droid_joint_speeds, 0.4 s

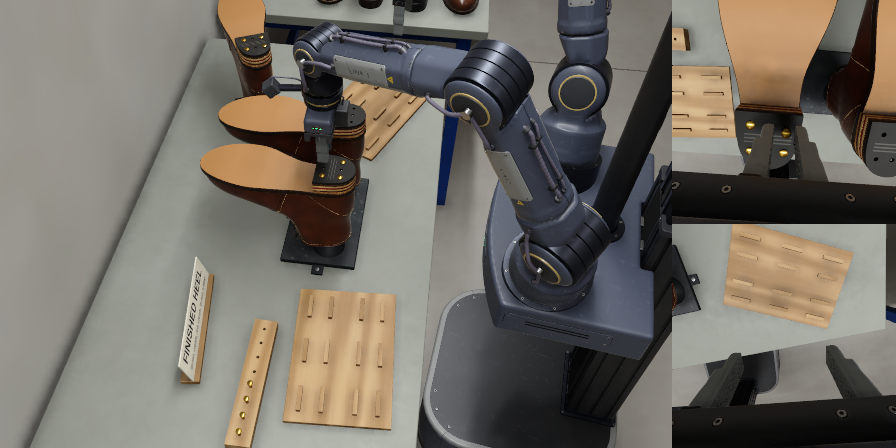R joints 7 13 2 90 -21 75 -1, 441 -323 292, 0 1 -100, 1 -100 -1, 82. L joints -28 33 -8 82 -15 73 33, 495 86 270, 0 -1 -100, 12 -99 1, 20. Torso joints 478. Base. Camera 211 971 1189, 18 -61 -77, -96 -27 -1

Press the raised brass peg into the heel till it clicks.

[0.00, 0.01, 0.00, -0.01, 0.00, 0.00, 0.00, 0.25, 0.07, -0.01, -0.02, 0.13, -0.01, -0.15, -0.05, 0.82, 0.000, 0.000, 0.000, 0.000]
